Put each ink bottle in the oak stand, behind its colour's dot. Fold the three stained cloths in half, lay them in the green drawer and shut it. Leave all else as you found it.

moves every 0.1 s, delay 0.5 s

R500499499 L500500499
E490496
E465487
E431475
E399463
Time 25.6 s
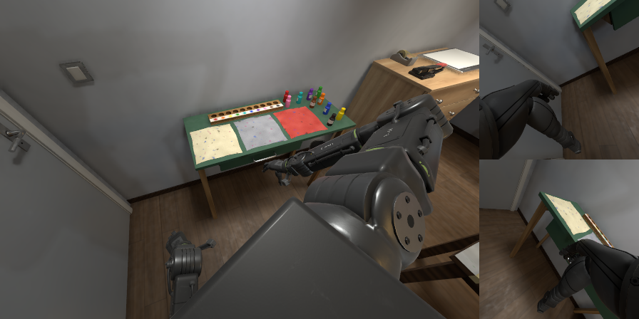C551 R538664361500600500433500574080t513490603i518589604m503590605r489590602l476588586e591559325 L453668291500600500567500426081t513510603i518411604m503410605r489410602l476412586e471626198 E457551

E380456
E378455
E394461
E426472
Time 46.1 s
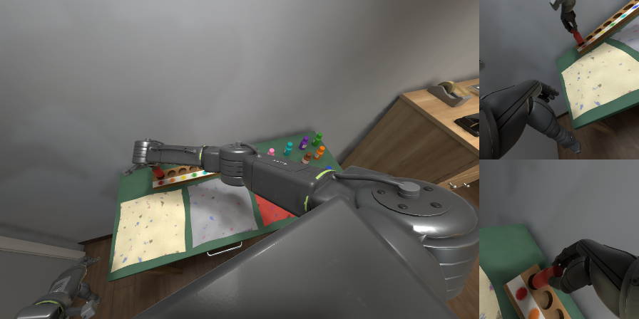C555 R414647350499600501441499581015t513525604i520553606m505552605r491536547l482535543e501589313 L405640255500600500546500411081t513510603i518411604m503410605r489410602l476412586e420592159 E472555

hold
hold
hold
R501503498
R501508498
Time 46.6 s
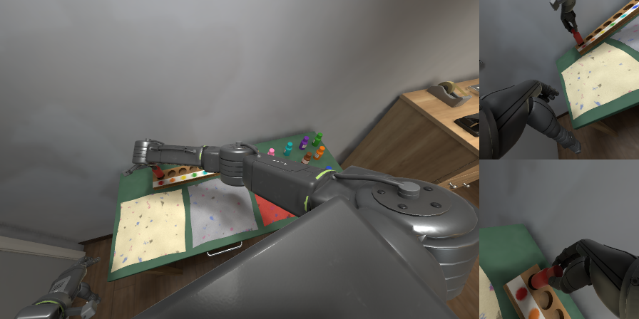C555 R414647350499600501441499581015t513525604i519553605m505552605r491536547l482535543e501589313 L405640255500600500546500411081t513510603i518411604m503410605r489410602l476412586e420592159 E472555

R501511498e494498498
R501512499e493497498
R501512499e493497497
R501511500e493498495
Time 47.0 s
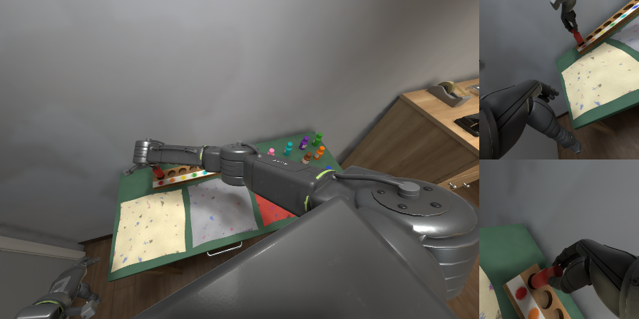C555 R414647350499600501441499581015t513525604i519553605m505552605r491536547l482535543e501589313 L405640255500600500546500411081t513510603i518411604m503410605r489410602l476412586e420592159 E472555

hold
hold
R502500499
hold
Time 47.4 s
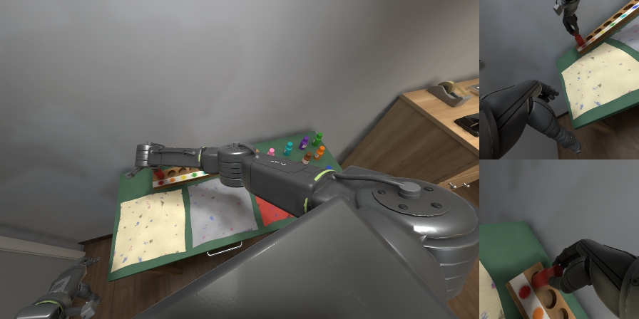C555 R414652350499600501441499581015t513525604i519553605m505552605r491536547l482535543e499588312 L405640255500600500546500411081t513510603i518411604m503410605r489410602l476412586e420592159 E472555

hold
Rt501511497i499493498m500496498
Rt500504499i500498499m500498499
Rt500499500i500501500m500501500
Rt500499500i500501500m500501500
Rt500498500i500502500m500502500
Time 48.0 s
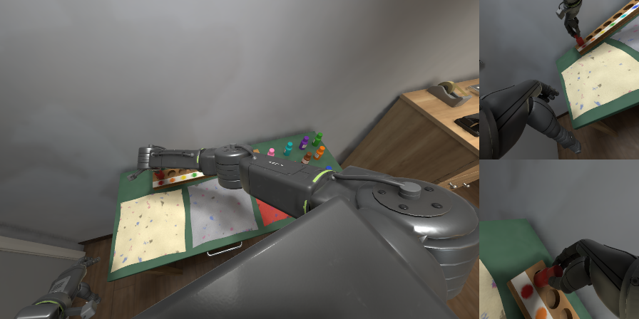C555 R414654350499600501441499581016t513524604i519553605m505552605r491536547l482535543e499588311 L405640255500600500546500411081t513510603i518411604m503410605r489410602l476412586e420592159 E472555

Rt500498500i500503500m500503500
Rt500495500i500506500m500507500r500499501l500499501
Rt500493500i500507500m500509500r500498503
Rt500495500r500499505l500498504
Ri500503500m500503500
Rr500500502l501499505
Rr500500502
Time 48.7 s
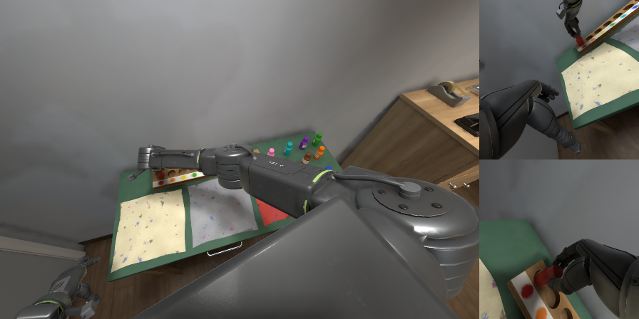C555 R414654350499600501441499581022t512521604i520557605m505556605r491536547l482535543e499588311 L405640255500600500546500411081t513510603i518411604m503410605r489410602l476412586e420592159 E472555

Rl501500503
Rr500500502
Rr500500502l500500501
hold
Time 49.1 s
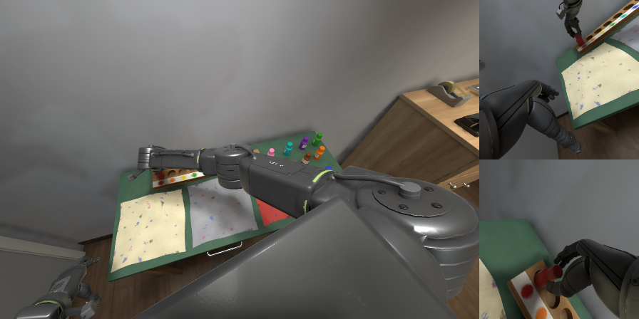C555 R414654350499600501441499581035t512516604i520563606m505563605r491534552l481533546e499588311 L405640255500600500546500411081t513510603i518411604m503410605r489410602l476412586e420592159 E472555

hold
R501490500t500499500m500501500
R502480500t500498500i500502500m500502500e505490514
R506469501e513482524
R514465502500501500500e521481530
R530470504500503500500e534488533
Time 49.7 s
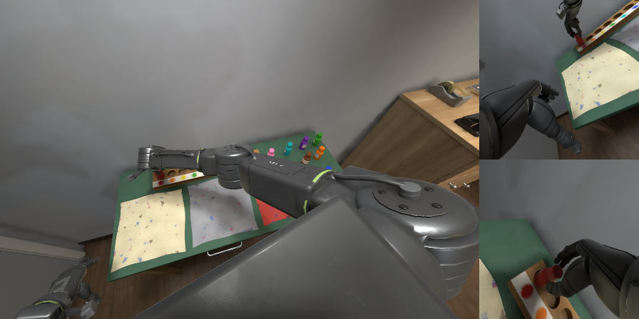C555 R414654350499600501441499581035t512515604i520563606m505563605r491534555l482533550e499588311 L405640255500600500546500411081t513510603i518411604m503410605r489410602l476412586e420592159 E472555

R546480506499505499500
R559490508499506499500
R565495510499506500500
R567498510500506500500e561502520
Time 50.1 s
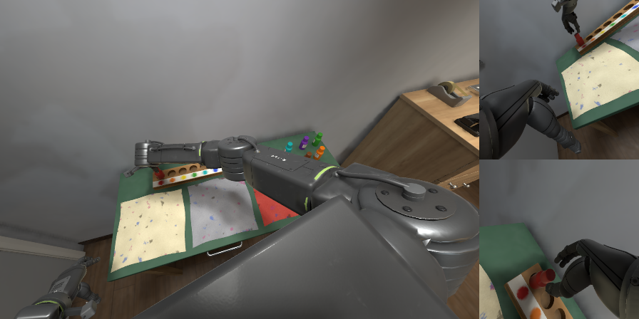C555 R415645350499600501441499581038t512514604i520565605m505565605r491534555l482533550e503584318 L405640255500600500546500411081t513510603i518411604m503410605r489410602l476412586e420592159 E472555

R567500510500506500500e561499515
R567500510499506499500
R568500510499506499500
R568500510499507499500
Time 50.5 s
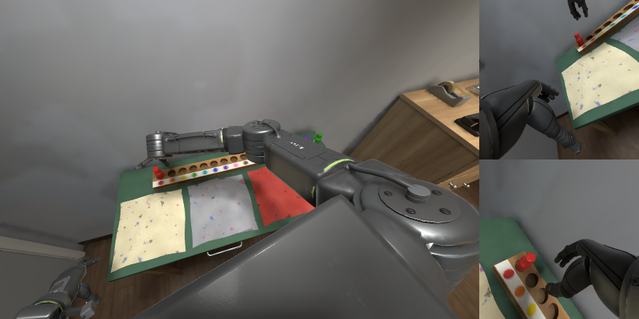C555 R433640353499600501447499585039t512514604i520565605m505565605r491534555l482533550e521584328 L405640255500600500546500411081t513510603i518411604m503410605r489410602l476412586e420592159 E472555

R568500510500507499500
R567500510500507500500e557490497
R567499511500506500500
R567500510499506500500
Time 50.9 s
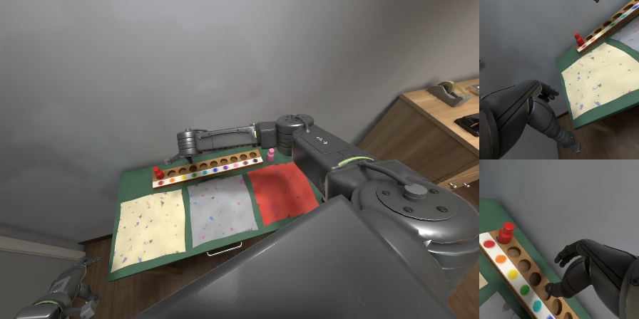C555 R456640356499600501453499588039t512514604i520565605m505565605r491534555l482533550e543584332 L404640255500600500546500411081t513510603i518411604m503410605r489410602l476412586e420592159 E472555

R567500510499506499500
R566500510500506499500
R566499510500507499500
R566499510500507500500e546477481
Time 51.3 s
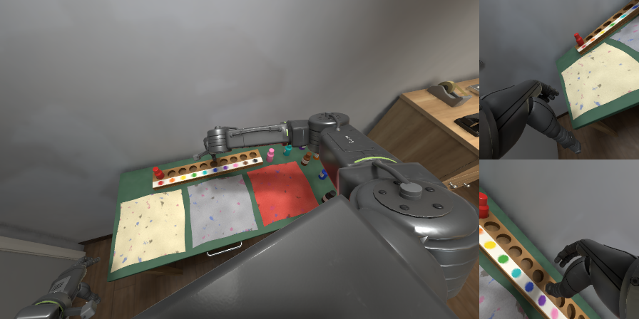C555 R479640360499600501460499592039t512514604i520565605m505565605r491534555l482533550e563581331 L404640255500600500546500411081t513510603i518411604m503410605r489410602l476412586e419592159 E472555

R566499509500506500500
R566500510500506500500
R565500509499506499500
R565499510499507499500
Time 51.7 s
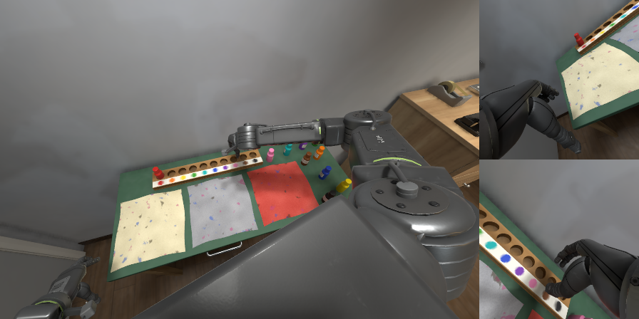C555 R502640363500600501467499595039t512514604i520565605m505565605r491534555l482533550e582575326 L404640255500600500546500411081t513510603i518411604m503410605r489410602l476412586e419592159 E472555

R565499509500507499500
R566499510500506500500
R566499509500506500500
R565499510500506500500
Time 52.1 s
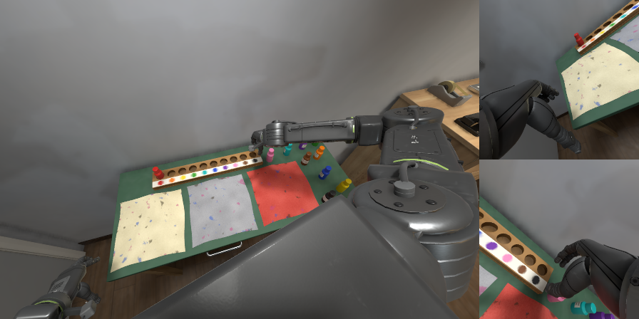C555 R525640367500600500475499597039t512514604i520565605m505565605r491534555l482533550e596567318 L404640255500600500546500411081t513510603i518411604m503410605r489410602l476412586e419592159 E472555

R565499509500507500500i500501500m500501500
R565499510500507500500
R565499510500507499500
R564500509500506499500
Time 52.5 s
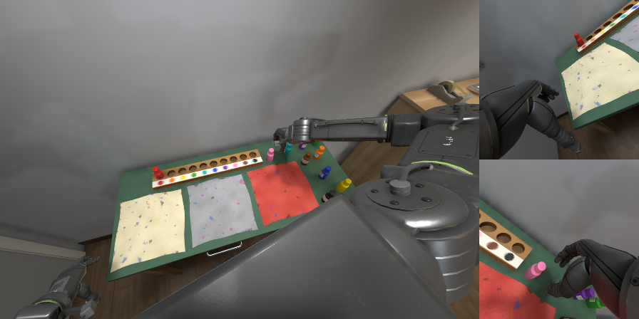C555 R548640370500600500482500598039t512514604i520565605m505565605r491534555l482533550e606558309 L404640255500600500546500411081t513510603i518411604m503410605r489410602l476412586e419592159 E472555

R561502509500506499500
R553505507500506500500
R543508506501505500500m500499500
R531514504
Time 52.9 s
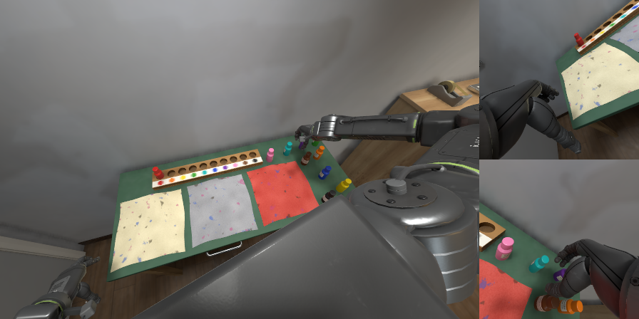C555 R571640374500600500490500600040t512513604i520566605m505566605r491534555l482533550e610552303 L404640255500600500546500411081t513510603i518411604m503410605r489410602l476412586e419592159 E472555

R521519503i500499500
R512524502
R505526501
R501525500
